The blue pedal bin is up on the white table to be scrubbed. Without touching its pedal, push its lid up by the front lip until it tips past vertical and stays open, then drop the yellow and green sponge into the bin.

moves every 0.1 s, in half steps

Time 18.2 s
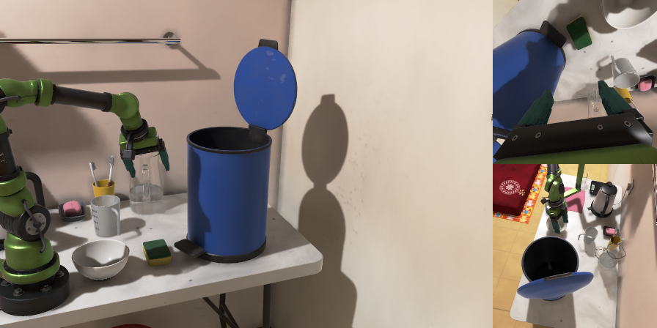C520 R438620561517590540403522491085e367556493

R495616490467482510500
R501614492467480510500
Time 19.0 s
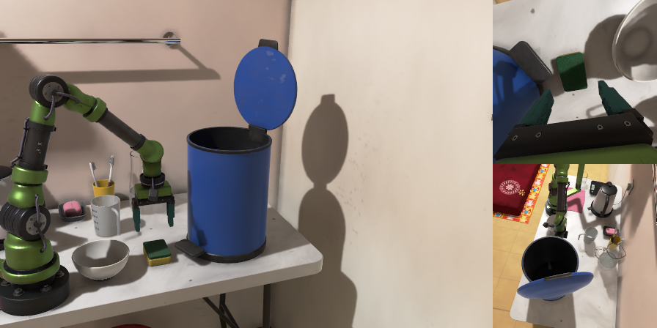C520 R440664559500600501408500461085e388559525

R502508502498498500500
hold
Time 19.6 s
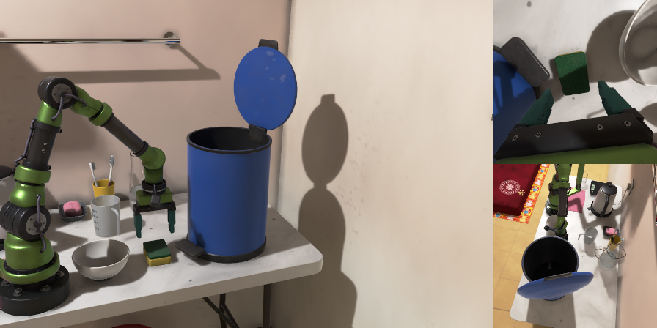C520 R440671560500600500408500460085e391561530

R497572506
R498558504
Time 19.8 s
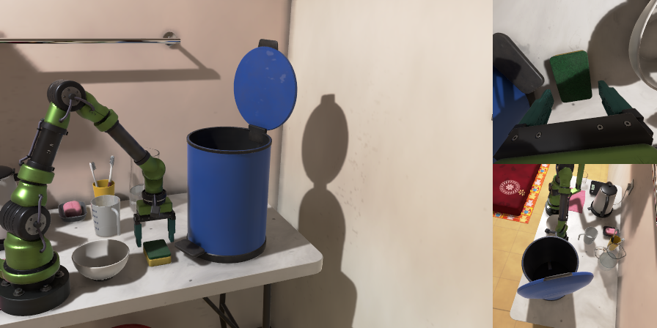C520 R440679561500600500408500461085e395564534

R500536500500500498460
R500520500500500498460
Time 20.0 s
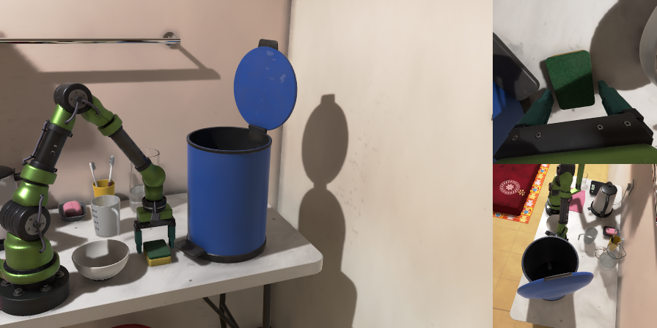C520 R440683561500600500408500461085e397566537

R498512500500500500460
R500506500
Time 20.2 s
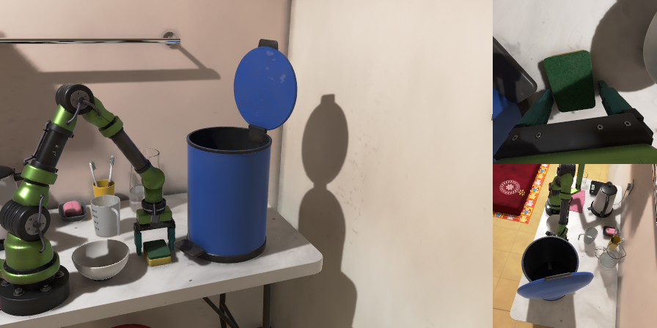C520 R439685561500600500408500461083e398566537

R500502500500500500460
R500500500500500500471
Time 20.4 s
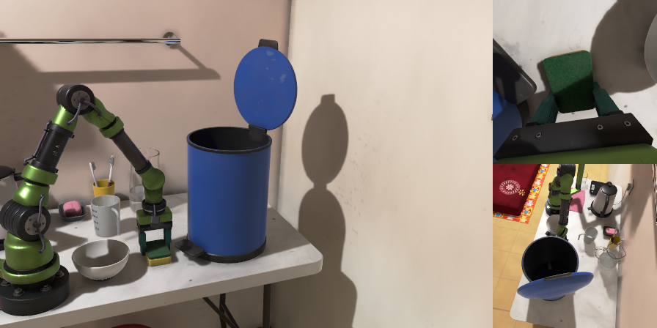C520 R440685561500600500408500461055e398566537

R500500500
hold
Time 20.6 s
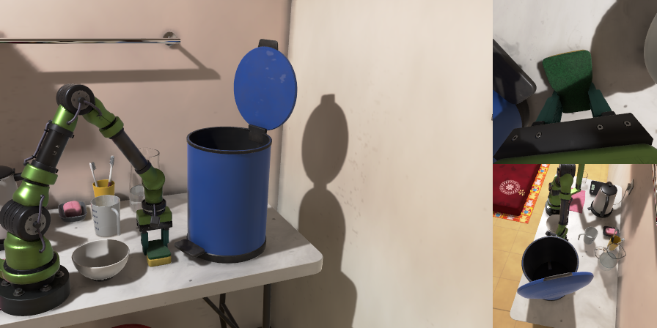C520 R439685561500600500408500461047e398566537

hold
R500500500500500500496
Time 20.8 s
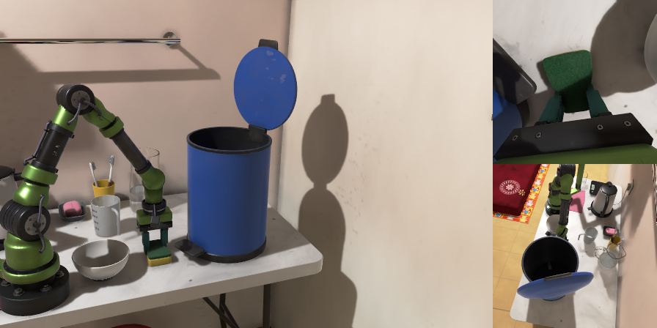C520 R440685561500600500408500461040e398566537

hold
hold
R498482498
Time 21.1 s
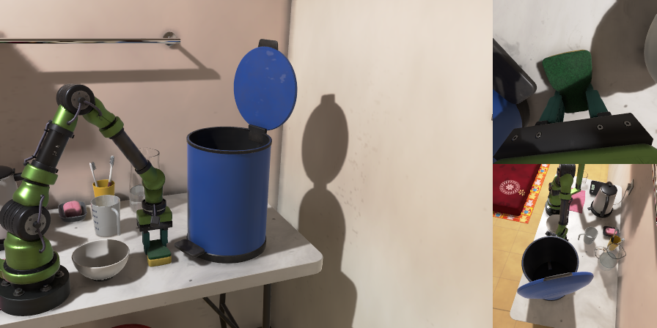C520 R440685561500600500408500461040e398566537

R496460498
R494440499
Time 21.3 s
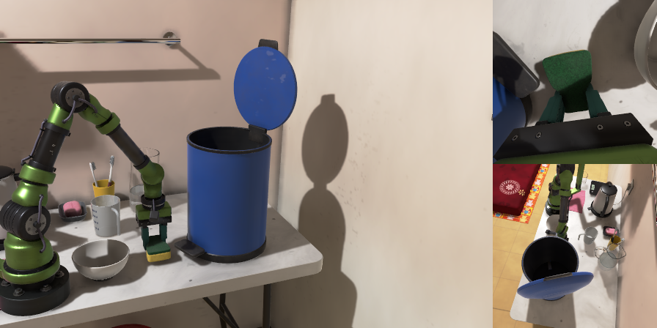C520 R439679561500600500408500461040e396564535

R494428499
R496418498500506500500
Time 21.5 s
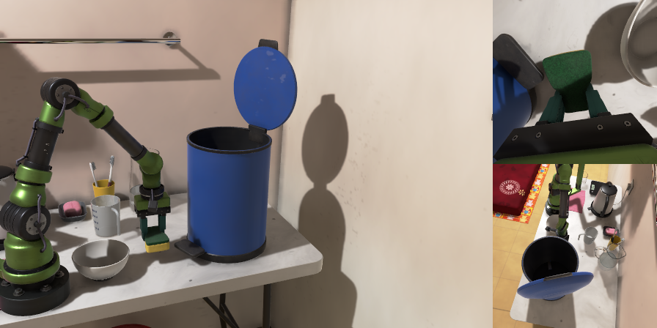C520 R438671561500600500408500462040e392561530

R496414498500510500500
R496418498500512500500
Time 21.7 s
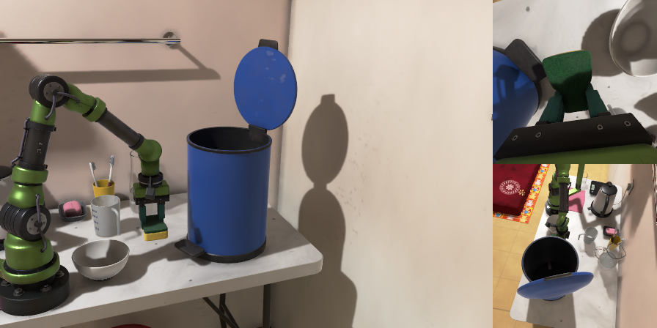C520 R438662561501600500406501466040e387559525

R496430498500512500500
R498448500500510500500
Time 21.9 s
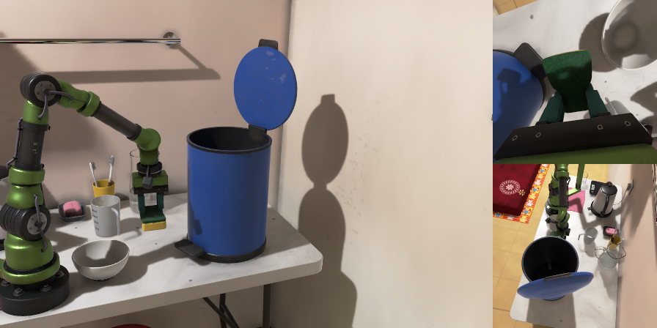C520 R437654560501600500405501470040e384557521

R500466500500506502500
R500482500
